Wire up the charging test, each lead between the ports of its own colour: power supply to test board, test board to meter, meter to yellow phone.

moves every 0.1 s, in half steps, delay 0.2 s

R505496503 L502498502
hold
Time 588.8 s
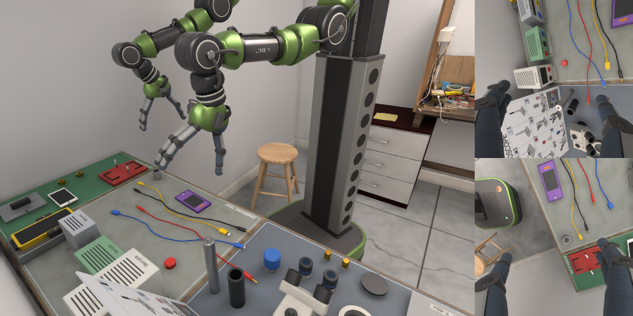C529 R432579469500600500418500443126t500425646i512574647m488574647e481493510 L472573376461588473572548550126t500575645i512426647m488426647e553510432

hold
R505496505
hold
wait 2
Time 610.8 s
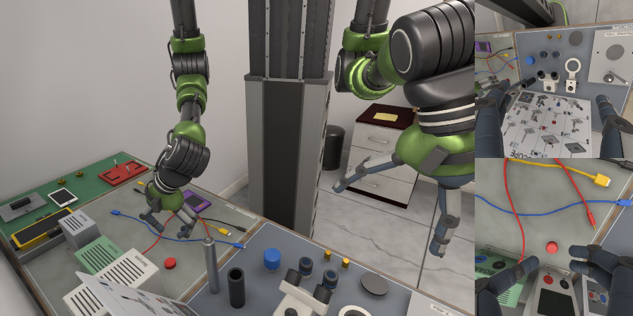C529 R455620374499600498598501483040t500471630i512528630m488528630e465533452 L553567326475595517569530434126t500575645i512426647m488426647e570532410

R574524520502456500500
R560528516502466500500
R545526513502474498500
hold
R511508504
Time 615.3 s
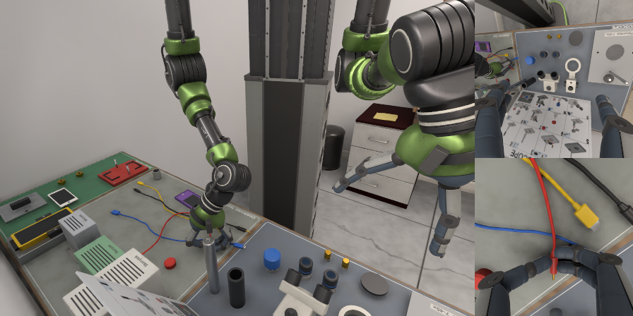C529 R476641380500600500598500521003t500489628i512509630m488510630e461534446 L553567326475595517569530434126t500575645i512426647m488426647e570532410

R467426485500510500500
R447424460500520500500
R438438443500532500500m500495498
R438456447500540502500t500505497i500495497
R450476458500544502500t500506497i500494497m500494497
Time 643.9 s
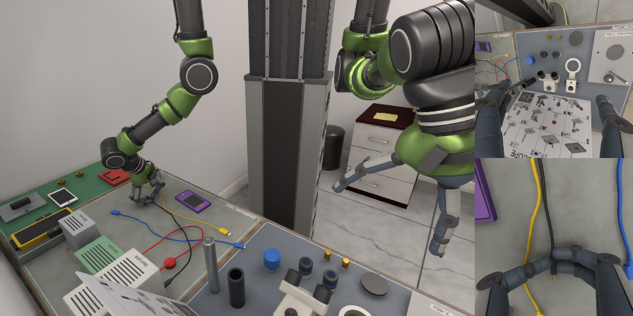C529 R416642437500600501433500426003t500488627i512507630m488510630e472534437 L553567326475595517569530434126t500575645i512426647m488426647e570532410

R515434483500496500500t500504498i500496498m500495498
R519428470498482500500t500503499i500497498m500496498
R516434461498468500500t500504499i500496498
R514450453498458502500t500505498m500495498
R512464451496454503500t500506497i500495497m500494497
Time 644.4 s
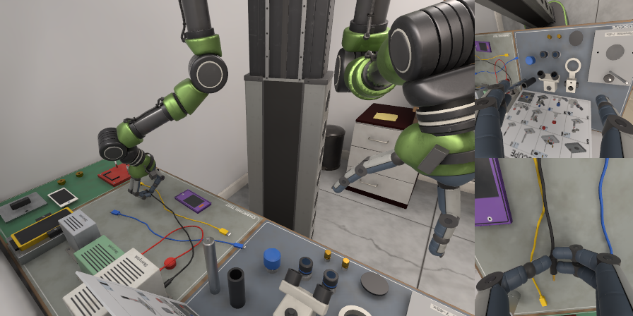C529 R418632435499600501435500424003t500488627i512507630m488510630e479534439 L553567326475595517569530434126t500575645i512426647m488426647e570532410

R512478451496452501500t500505498i500495498m500495498
R510484452496452501500t500503499i500496498m500496498
R510490452496452501500
R510494452496452501500m500495498
R510496450496450501500t500504498
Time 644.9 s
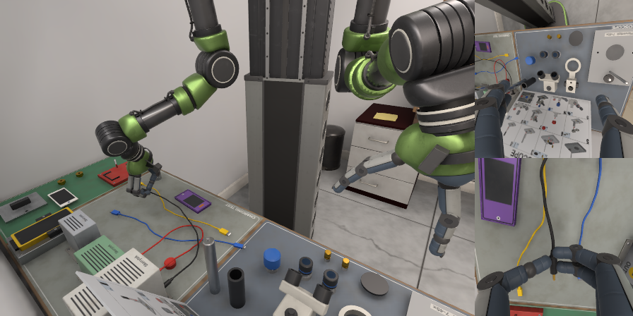C529 R421624424498600498466498406003t500488628i512507630m488510631e484532446 L553567326475595517569530434126t500575645i512426647m488426647e570532410

R510496450496450501500
R510498450496452501500
R510500450496452501500
R510500452496452501500
R510500452496452501500
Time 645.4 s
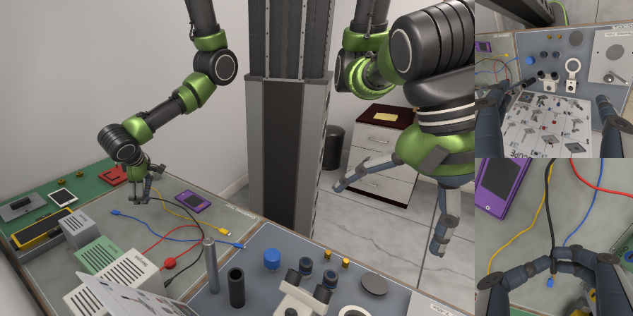C529 R423624414499600496497496400003t500488628i512507630m488510631e483532450 L553567326475595517569530434126t500575645i512426647m488426647e570532410

R512500451496452499500
R510500450496452499500
R510500452496452499500
R510500452496452499500
R510502452496452499500
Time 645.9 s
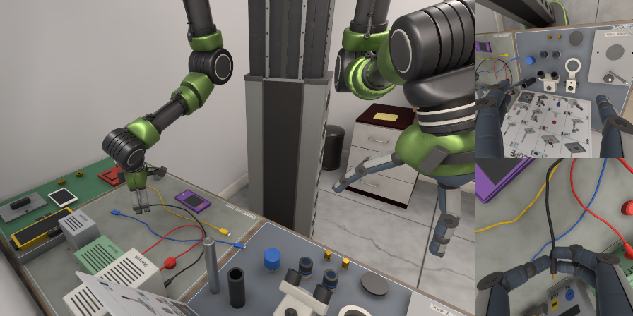C529 R425624404501600494532494405003t500488628i512507630m488510631e479532452 L553567326475595517569530434126t500575645i512426647m488426647e570532410

R510502450498452498500
R510504450498450498500
R510506450496450499500
R510510452496452499500
R510514452498454498500
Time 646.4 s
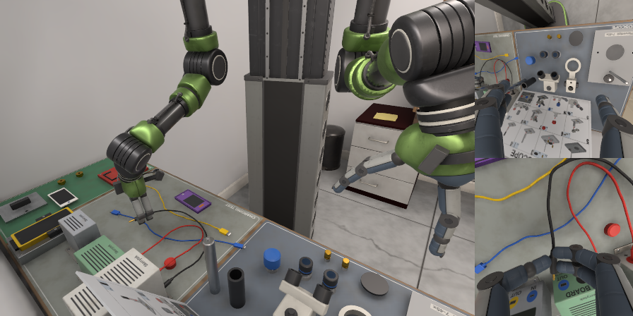C529 R427624392505600493565491425003t500488628i512507630m488510631e475533451 L553567326475595517569530434126t500575645i512426647m488426647e570532410

R500528451498464498500
R488540453498476498500
R482544463
R481540471498494500500t500505498i500495498m500495497
R487526484t500505497i500495497
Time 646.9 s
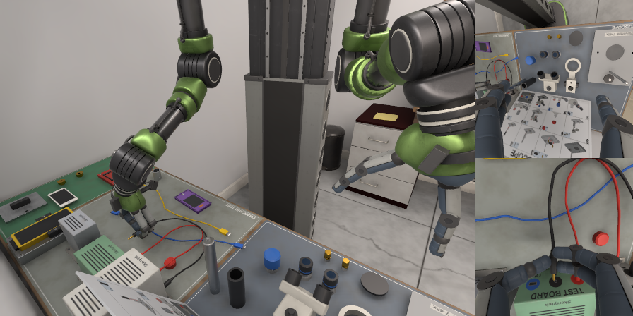C529 R428630382508599493583489445003t500488628i512507630m488510631e470534444 L553567326475595517569530434126t500575645i512426647m488426647e570532410

Rm500494497
R500502500500500500500t500504498m500495497
hold
Ri500496498
hold
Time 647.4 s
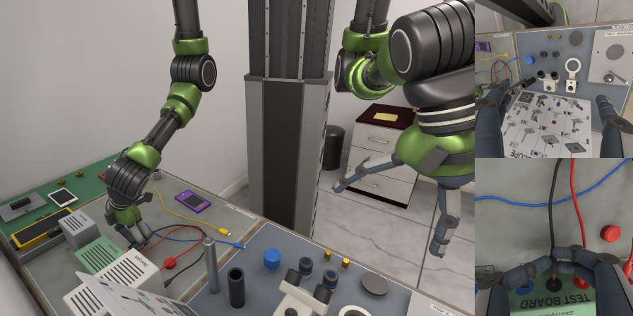C529 R426634379508599493584489447003t500488628i512507630m488510631e469534441 L553567326475595517569530434126t500575645i512426647m488426647e570532410

hold
R500500500498502502500
R500500500498504502500
R500498500496504503500
R500498500496504503500
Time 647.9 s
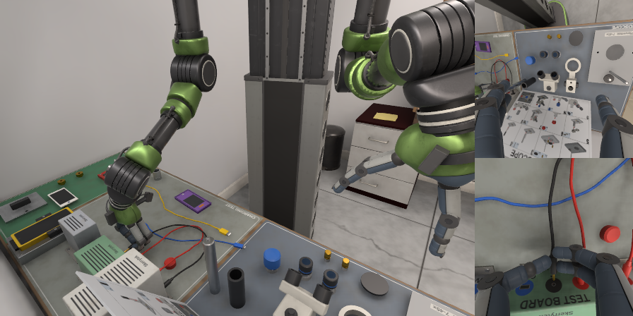C529 R426634378508599493584489446003t500488628i512507631m488510631e469534441 L553567326475595517569530434126t500575645i512426647m488426647e570532410

R497498496496504503500
R495498493
R492498491
R492500491
R492500491
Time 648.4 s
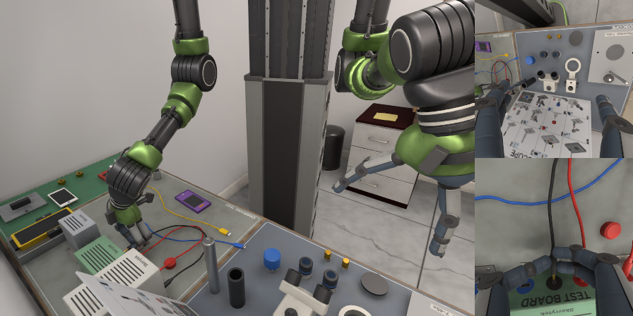C529 R425634378506599490582490444003t500488628i512507631m488510631e469534441 L553567326475595517569530434126t500575645i512426647m488426647e570532410

R492498489
R490496488
R489496486
R491496485m500496498
hold
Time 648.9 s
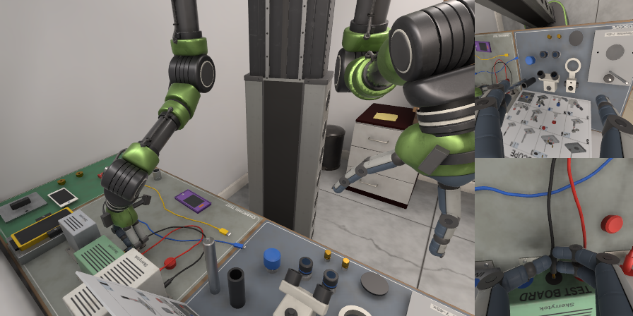C529 R424634376506599491582490444003t500488628i512507631m488509631e468535439 L553567326475595517569530434126t500575645i512426647m488426647e570532410

Rt500505498m500495498
Ri500495497m500495497
Rt500506497m500494497
Ri500494497
R495498493t500507496i500493496
